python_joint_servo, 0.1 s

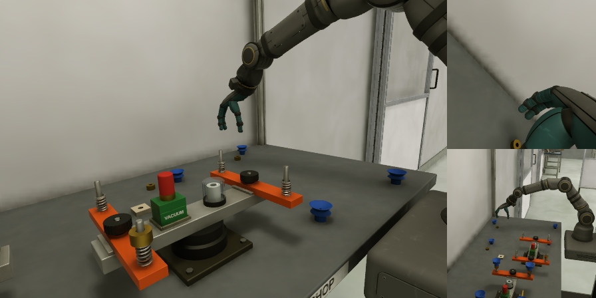R joints -2 31 -2 79 0 33 1, 632 14 128, -1 0 -100, 100 -2 -1, 68, tips 13 -1 105, 18 79 105, 3 79 105. Torso joints 519. Base. Camera 58 506 247, 76 -61 -23, -63 -77 -6
arm.servo_j([-0.031, 0.549, -0.034, 1.384, 0.005, 0.571, 0.023])
arm.gripper.move(0.068)
arm.move_thumb(0.013, -0.001, 0.105)
arm.move_index(0.018, 0.079, 0.105)
arm.move_middle(0.003, 0.079, 0.105)
torso.move(0.519)
base.move(0.000, 0.000, 0.000)

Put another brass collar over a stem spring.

arm.servo_j([0.103, 0.788, 0.001, 1.093, 0.059, 0.616, -0.094])
